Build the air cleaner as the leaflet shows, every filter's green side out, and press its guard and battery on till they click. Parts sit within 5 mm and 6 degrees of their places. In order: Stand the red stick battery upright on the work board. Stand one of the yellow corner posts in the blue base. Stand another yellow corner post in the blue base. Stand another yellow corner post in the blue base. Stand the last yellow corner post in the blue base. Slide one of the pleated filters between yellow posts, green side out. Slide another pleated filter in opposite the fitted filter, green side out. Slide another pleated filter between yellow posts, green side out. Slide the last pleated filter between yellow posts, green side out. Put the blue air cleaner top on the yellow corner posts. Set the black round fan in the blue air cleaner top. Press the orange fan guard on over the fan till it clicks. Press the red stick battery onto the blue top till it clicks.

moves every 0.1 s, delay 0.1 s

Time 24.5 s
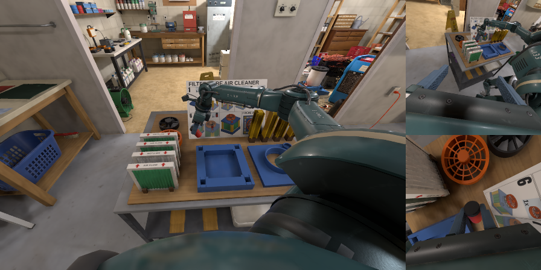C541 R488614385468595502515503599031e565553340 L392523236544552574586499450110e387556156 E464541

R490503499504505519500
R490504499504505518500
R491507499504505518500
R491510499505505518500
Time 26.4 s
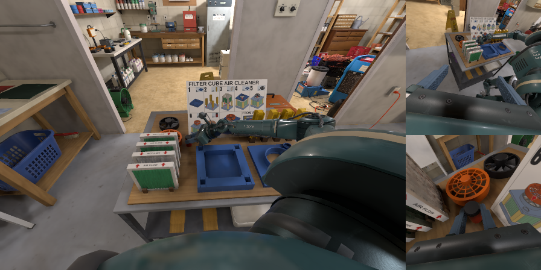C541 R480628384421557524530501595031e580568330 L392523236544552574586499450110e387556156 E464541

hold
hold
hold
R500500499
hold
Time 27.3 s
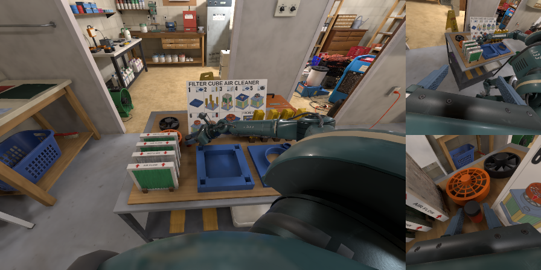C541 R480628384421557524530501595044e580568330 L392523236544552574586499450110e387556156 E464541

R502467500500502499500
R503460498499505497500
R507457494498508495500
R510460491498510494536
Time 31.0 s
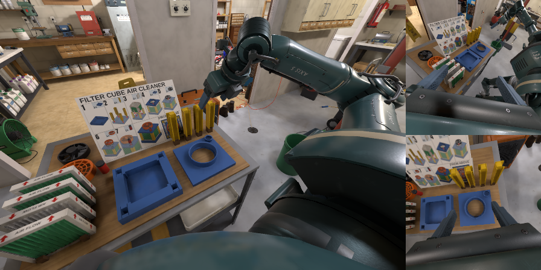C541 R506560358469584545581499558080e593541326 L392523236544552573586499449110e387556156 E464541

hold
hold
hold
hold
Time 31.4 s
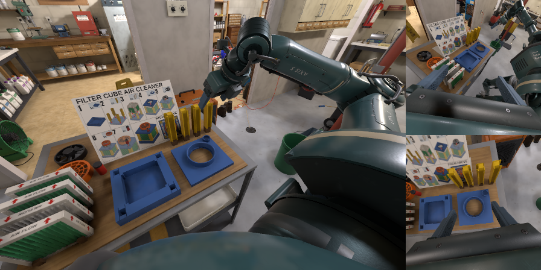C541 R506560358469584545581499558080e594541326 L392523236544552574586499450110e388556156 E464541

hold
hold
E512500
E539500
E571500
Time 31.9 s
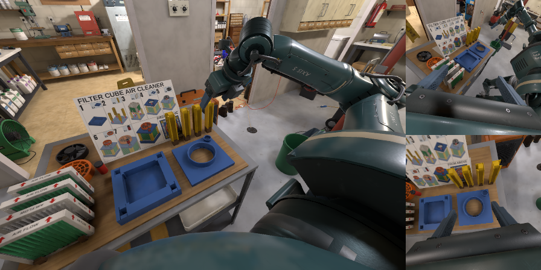C541 R509560358470584545583499556080e596541323 L392523238545552573585499448110e386556159 E466541

E597500
E604500
E589500
E558500
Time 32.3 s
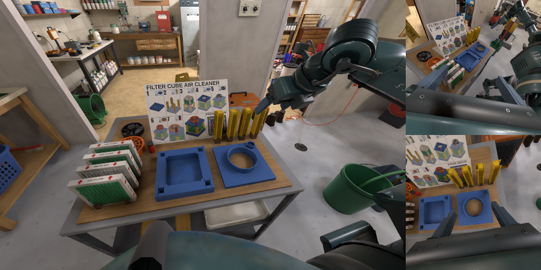C541 R557560344489584553598499521080e624541280 L404523278569552550559499419110e367556207 E488541

hold
hold
hold
hold
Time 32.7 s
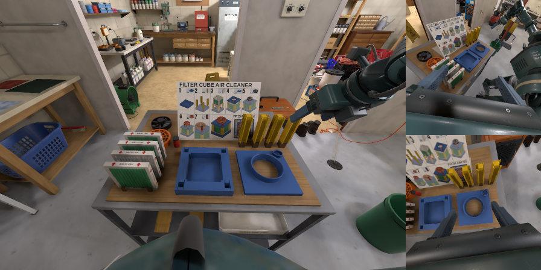C541 R573560335497584554600499506080e630541261 L412523291576552539547499412110e366556227 E496541

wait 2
R505504507
R510508516
R517512527500501500500
R521516534500502500467
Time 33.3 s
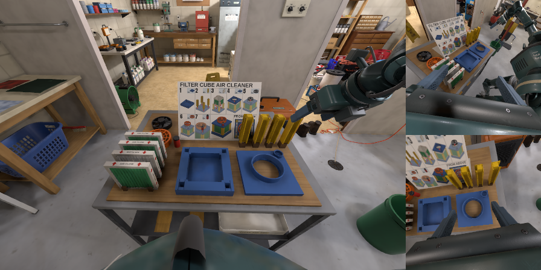C541 R575562338497584554600499506080e630541261 L412523292576552539546499411110e366556227 E496541

R524518538500502500500
R524519539500502500500
R525519540500503500500
R525519540500503500500
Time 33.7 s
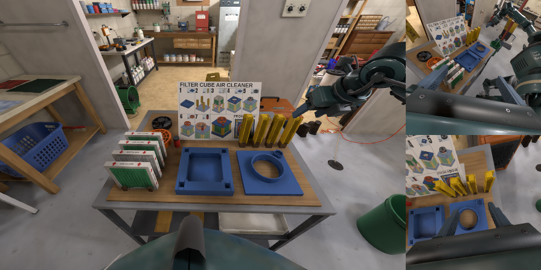C541 R585569353499584554600499503061e629544265 L412523292576552539547499411110e366556227 E496541

R524519540500503500500
R524519539500503500500
R521518535
R517517530500501500500
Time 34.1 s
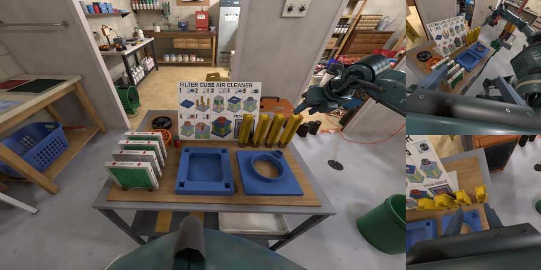C541 R596578370501585553600499499047e625547273 L412523292576552539547499411110e366556227 E496541

R512513521
R507509513
R503505506501501500500
R501502503
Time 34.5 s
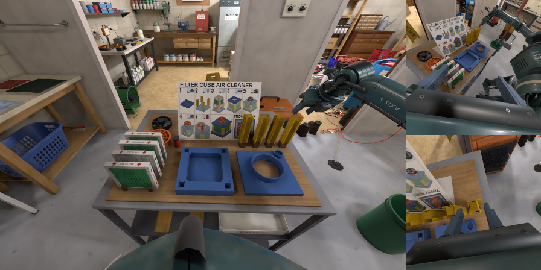C541 R601584379501585553600499498047e622549279 L412523292576552539547499411110e366556227 E496541

hold
hold
hold
hold
R500506500
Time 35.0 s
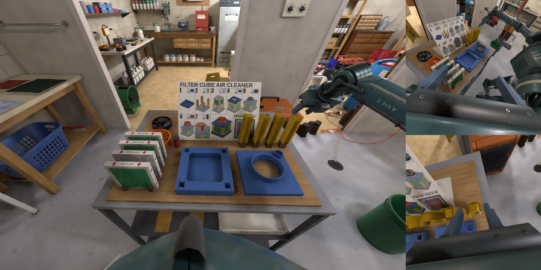C541 R602584380502585553600499497047e622549279 L412523292576552539546499411110e366556227 E496541

R500513500499500500500
R500521503
R500525508e496503506
R500524509e496504505
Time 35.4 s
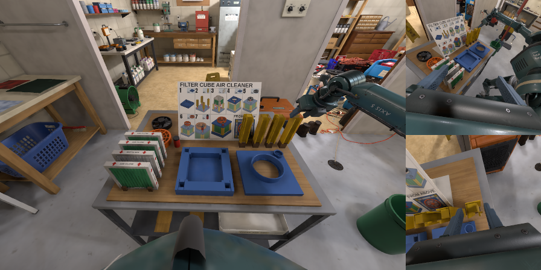C541 R602591381502585552600499498047e621551280 L412523292576552539546499411110e366556227 E496541

R500520508
R500517505
R500511504
R500506502
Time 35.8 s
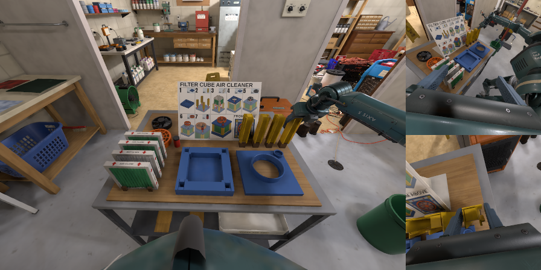C541 R602599384502585552600499498047e619553282 L412523292576552539546499411110e366556227 E496541

hold
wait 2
R500500500500500500485
hold
hold
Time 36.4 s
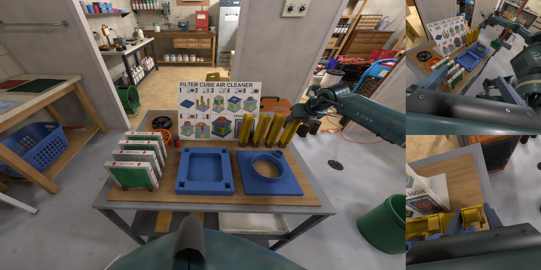C541 R602600384502585552600499498047e619553282 L412523292576552539546499411110e366556227 E496541

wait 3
R500500500500500500495
hold
hold
R500491500500500500504
R500482500
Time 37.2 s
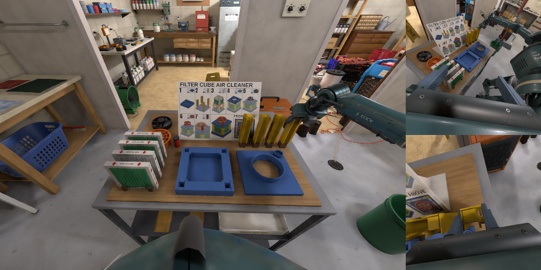C541 R602600384502585553600499498036e619553282 L412523292576552539546499411110e366556227 E496541

R500475500
R500473499500499500500
R499468494500496500500
R497466487500493500500
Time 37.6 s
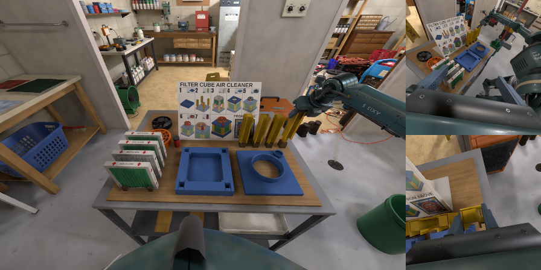C541 R602590384502585553600499498036e619551283 L412523292576552539546499411110e366556227 E496541

R493468475500490500500
R485475464500488500500
R473485460500486500500
R462494461500484500500
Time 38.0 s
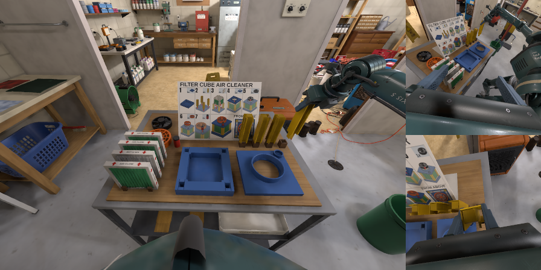C541 R597576372494585553599499514036e625546273 L412523292576552539546499411110e366556227 E496541

R454500466499483500500
R451502471499482500500
R449504475500482500500
R448504476500481501500
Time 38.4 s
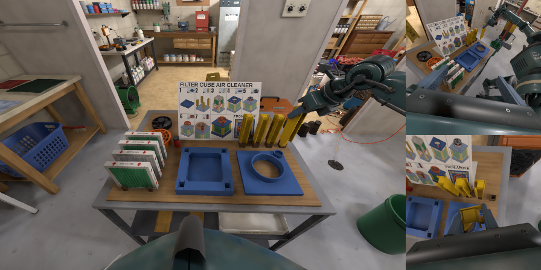C541 R580576360483585550594499535036e627546269 L412523292576552539546499411110e366556227 E496541

R448504478499481501500e496500509
R449504480499481500500
R449504481500481500500
R450505480500481500500
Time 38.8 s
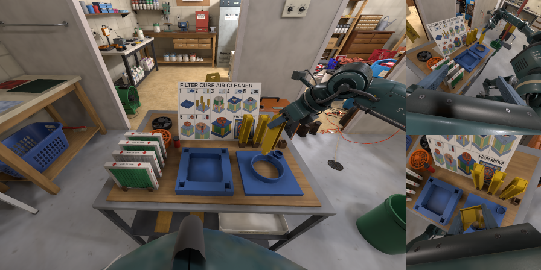C541 R558578351469585543580499560036e625547273 L412524292576552539547499411110e366557227 E496541

R450504481500482500500
R450504481500482500500
R449504482500481501500
R448504481500481501500e477503528
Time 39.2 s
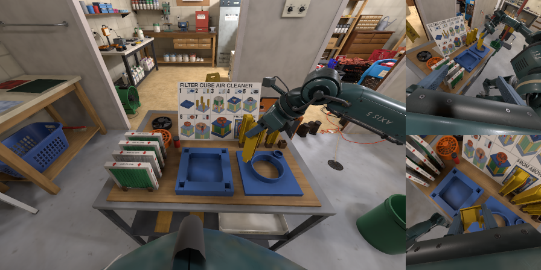C541 R536580342459585533561499579036e619550283 L412524292576552539546499411110e366557227 E496541

R448504481500482500500
R448504482500482500500
R448505482500483500500
R448505482500484500500
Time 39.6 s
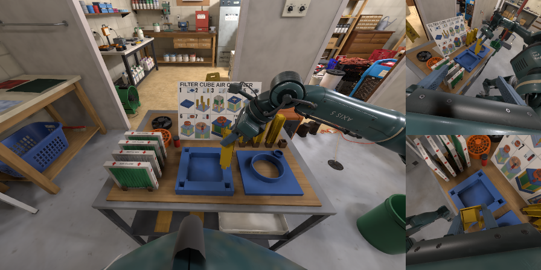C541 R514581334452585520537499593036e608552295 L412523292576552539546499411110e366556227 E496541

R449505482500485500500
R449506482500486501500
R453506484500488501500
R459506486500490500500
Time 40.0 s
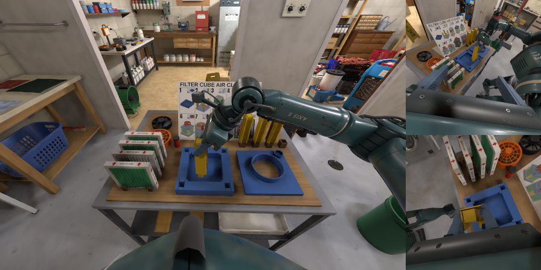C541 R491584326448585509515499599036e591554306 L412523292576552539546499411110e366556227 E496541

R470505490500493500500
R482504494500496501500
R492503497
hold
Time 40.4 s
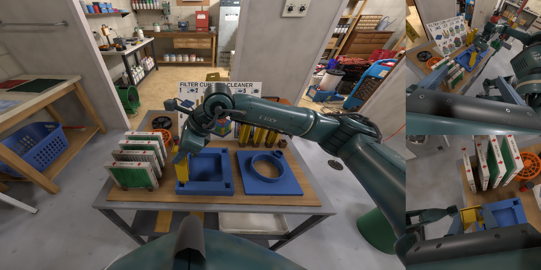C541 R478586322447585503504499600036e580556311 L412523292576552539546499411110e366556227 E496541

hold
R500500500
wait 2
R498503502499499499500
R496507504
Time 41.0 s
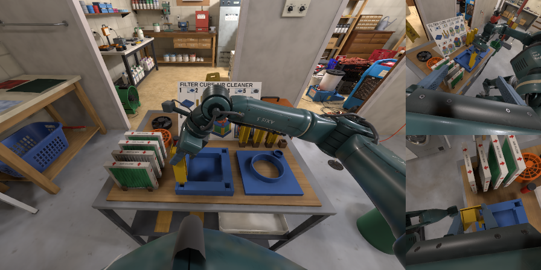C541 R477587321447585503503499600036e579556311 L412523292576552539546499411110e366556227 E496541

R496510503
R498511501
R500511500
R501512500
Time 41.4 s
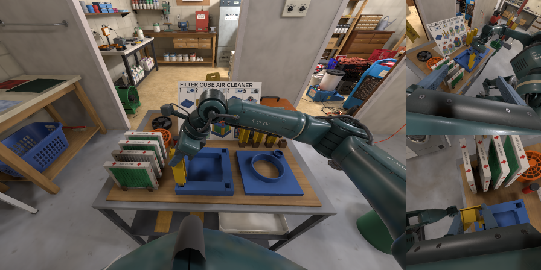C541 R475591322448585501502500600036e577558311 L412523292576552539546499411110e366556227 E496541

R500513500
R500514500
R500512500
R500510500
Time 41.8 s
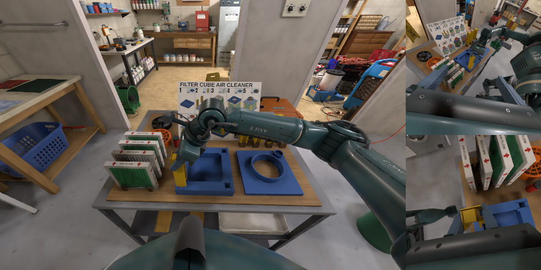C541 R475596322448585501502500600036e578561310 L412523292576552539546499411110e366556227 E496541

R500506500
hold
hold
R500501500500500500511
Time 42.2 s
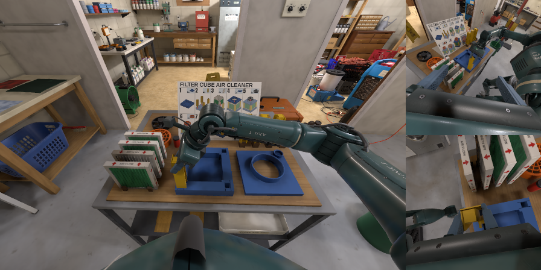C541 R475599322448585501502500600036e578563310 L412523292576552539546499411110e366556227 E496541

hold
hold
hold
R500500500
hold
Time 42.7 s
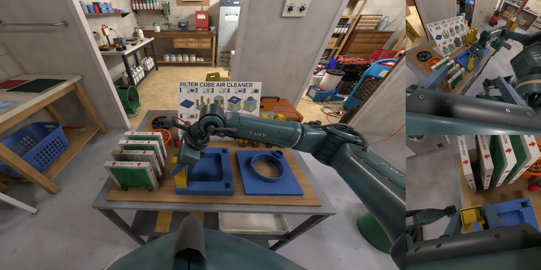C541 R475599322448585501502500600047e578563310 L412523292576552539546499411110e366556227 E496541

hold
R500490500
R500479500
R500471500
R501468500
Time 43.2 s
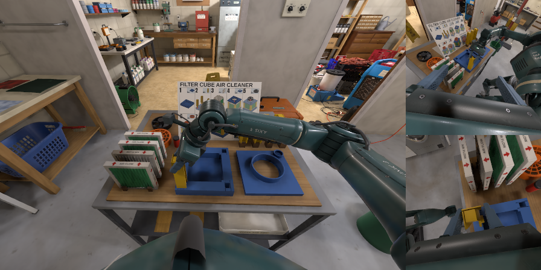C541 R476595322448585501503500600047e578561310 L412523292576552539546499411110e366556227 E496541

R504466502
R509465506
R520469515
R530477524
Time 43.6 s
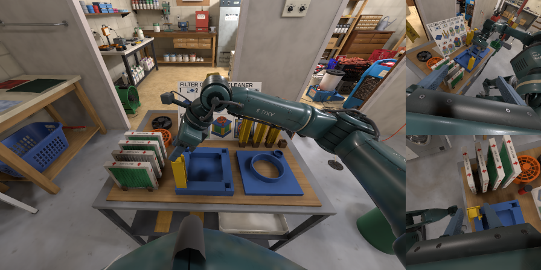C541 R477581324448585501503500600047e578553312 L412523292576552539546499411110e366556227 E496541

R539489530
R543499532
R544505533
R543506534
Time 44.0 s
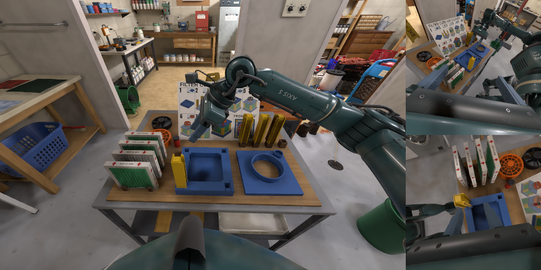C541 R493575335448585501503500600047e588551308 L412523292576552539546499411110e366556227 E496541

R543507534e518500490
R543507534500500499500e517498490
R544507533
R544506533
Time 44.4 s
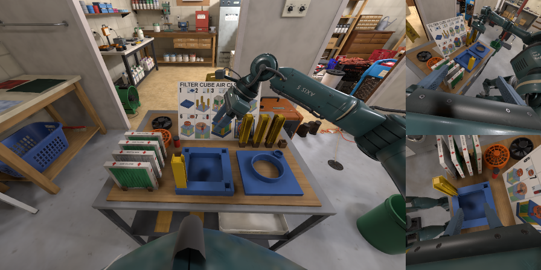C541 R512578350448585501503500600047e597552304 L412523292576552539547499411110e366556227 E496541

R543507534500500499500
R543507534
R543508534501500499500
R542508534
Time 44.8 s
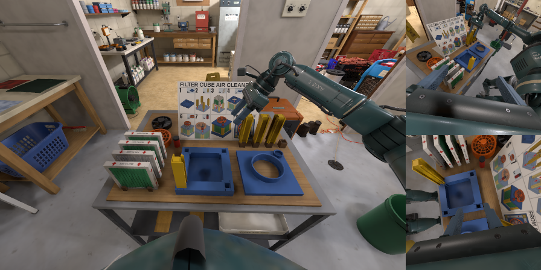C541 R531581364449586501502501600047e599551303 L412523292576552539547499411110e366556227 E496541

R539508532
R534508528500500499500
R524508520
R514507513
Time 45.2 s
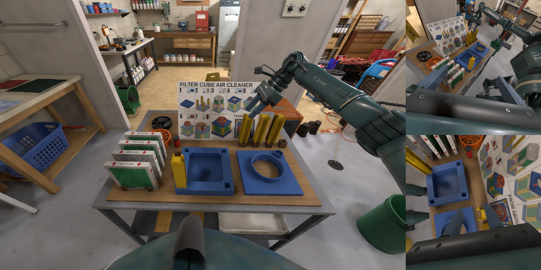C541 R548584378449586501502500600047e594549305 L412523292576552539547499411110e366556227 E496541

R507504507
hold
hold
hold
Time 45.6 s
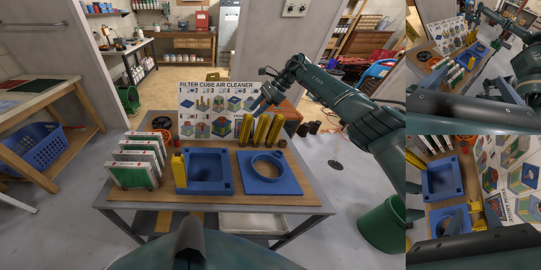C541 R552586381450587501502500600047e591549307 L412523292576552539546499411110e366556227 E496541

hold
R497510502501501499500
R494520503
R491526502
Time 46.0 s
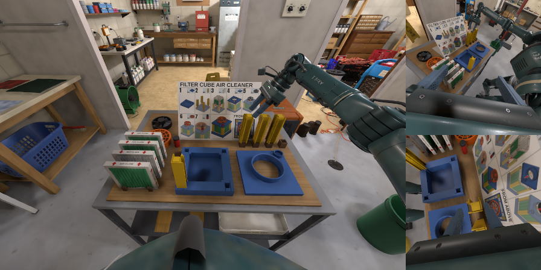C541 R552587382451587502503499600047e591549307 L412523292576552539546499411110e366556227 E496541

R490527501
R492522500
R494516500
R497508500
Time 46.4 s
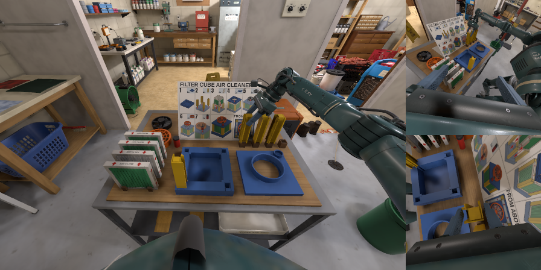C541 R548598382451587502503499600047e590554307 L412523292576552539546499411110e366556227 E496541

hold
hold
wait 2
R500500500500500500485
hold
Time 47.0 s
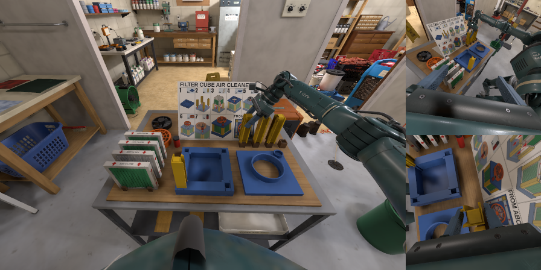C541 R547600382451587502503499600044e589555307 L412523292576552539546499411110e366556227 E496541

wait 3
R500500500500500500495
hold
hold
R500493500500500499504
R500486500
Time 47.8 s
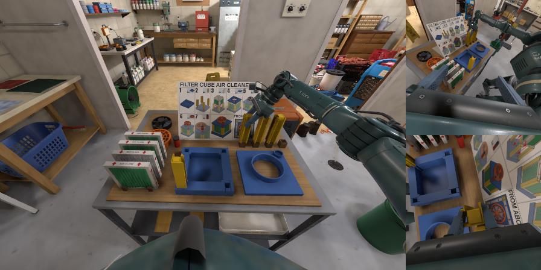C541 R547600382451587502503499600036e589555307 L412523292576552539546499411110e366556227 E496541

R500481500500500500500
R500480499
R500478499500503500500
R499477498500506500500
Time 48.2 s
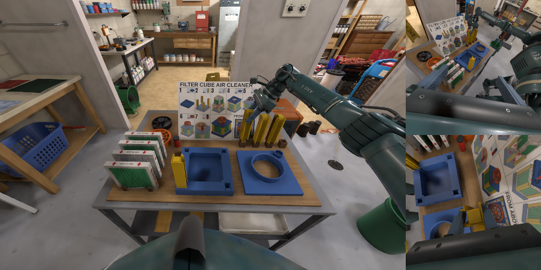C541 R547593382451587502503499600036e590552308 L412523292576552539546499411110e366556227 E496541

R497475494500509500500
R494475489500512500500
R492478482500515500500
R489482477500518500500
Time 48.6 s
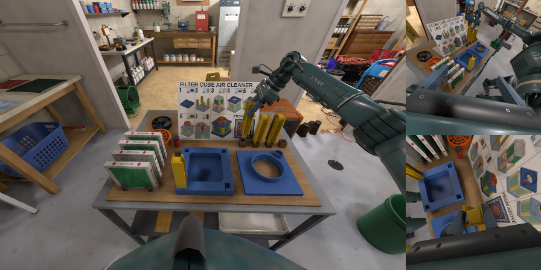C541 R545582379453587510519499598036e598549303 L412523292576552539546499411110e366556227 E496541

R488487474499519500500
R488491473499519501500
R488493474499519500500
R489494475500519500500
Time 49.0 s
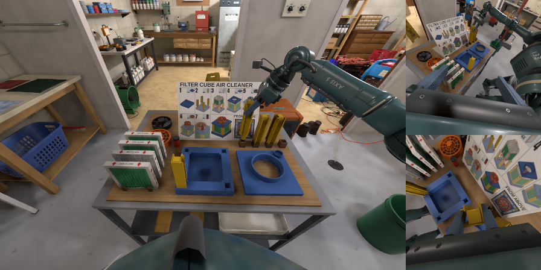C541 R541577369456587521542499591036e606549297 L412523292576552539546499411110e366556227 E496541

R489494476500519500500
R490496476499519500500
R490497476499519500500
R490498476500519500500
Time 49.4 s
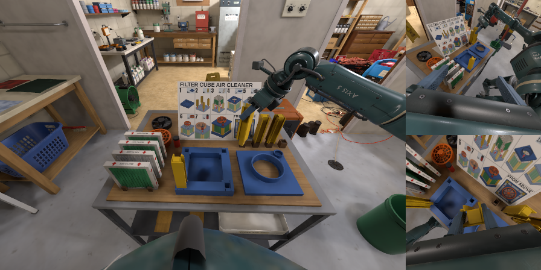C541 R536574359464587533566499575036e611547293 L412523292576552539546499411110e366556227 E496541

R490499476500519500500
R490501477500519500500
R490504476499519500500
R490506476499519500500
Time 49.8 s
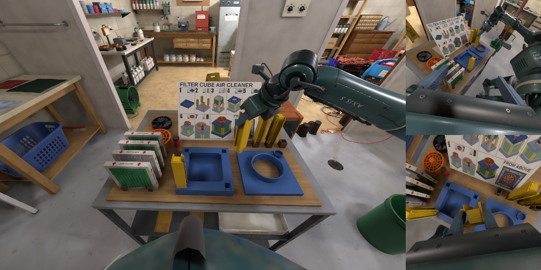C541 R532574348474587542584499554036e611546293 L412523292576552539546499411110e366556227 E496541

R490508475500519500500
R490510475500519500500
R490513474500519500500e485499513
R489514473500519500500e479502516
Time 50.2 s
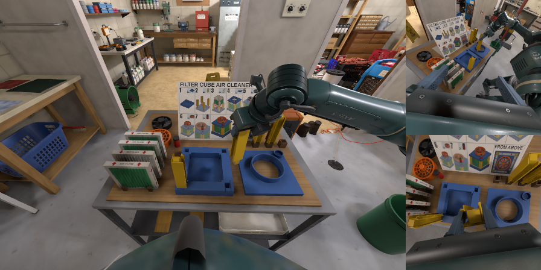C541 R527578336488587547597499525036e605546299 L412523292576552539546499411110e366556227 E496541

R489516473500518500500e479506516
R490518475499515501500e477503514
R493515482499511501500e483498510
R496511489500507500500e488498507
